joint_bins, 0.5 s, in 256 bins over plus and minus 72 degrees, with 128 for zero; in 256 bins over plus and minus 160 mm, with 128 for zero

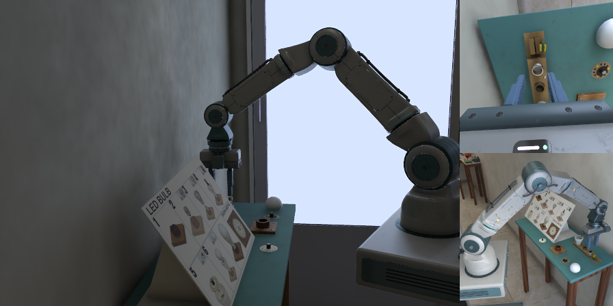R joints 7 41 22 88 -17 55 -92, 625 72 828, -1 0 -100, -93 -38 1, 37. Torso joints 410. Camera -215 1297 1276, 54 -81 -22, -84 -55 -3

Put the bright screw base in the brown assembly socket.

128 129 128 128 127 128 127 86 128
